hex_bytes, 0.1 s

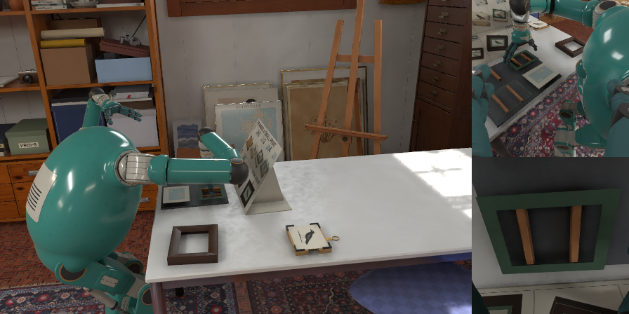R -140 793 1673, 1 100 1, -13 0 99, 126, tips 0 -94 132, 12 93 134, -12 92 135. L -515 531 1853, 68 34 -65, -67 -9 -74, 126, tips 0 75 145, 12 -74 147, -12 -74 147. Base. Camera 837, -1 37 93, 100 4 0

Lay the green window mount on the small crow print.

7FF7F984080080080000080080380C8007DE817800800800800800800800800800000800800800800800800800800800800800800
